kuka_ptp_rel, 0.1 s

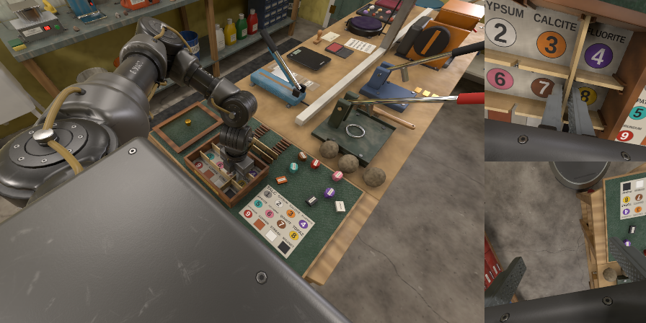R joints 131 37 -85 143 -78 42 -158, 326 -209 415, 0 0 -100, 0 100 0, 110. L joints 82 49 -117 121 -64 -21 -23, 377 319 43, 0 0 -100, -5 -100 0, 10. Torso joints 876. Base. Head 42 55. Camera 103 48 681, 42 38 -82, 67 -74 0

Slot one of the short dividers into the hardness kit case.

R: PTP_REL {A1 0.02, A2 0.03, A3 0.02, A4 0.05, A5 0.02, A6 0.02, A7 0.04}
L: PTP_REL {A1 0.00, A2 -0.01, A3 0.00, A4 0.04, A5 -0.02, A6 -0.03, A7 0.05}
L: GRIP(20.1)
